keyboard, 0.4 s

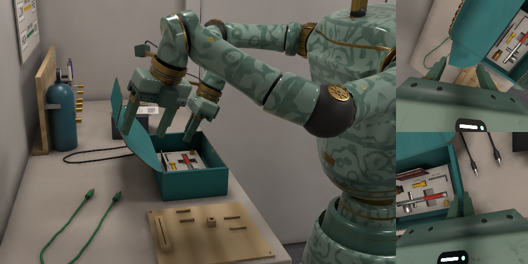R -22 426 1122, -42 90 -11, -23 1 97, 9. L -103 299 827, -36 93 11, 81 25 53, 70. Base. Camera 483, 1 34 94, 100 -2 0

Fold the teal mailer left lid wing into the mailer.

R> x9 L> a19 f31 s5 z3
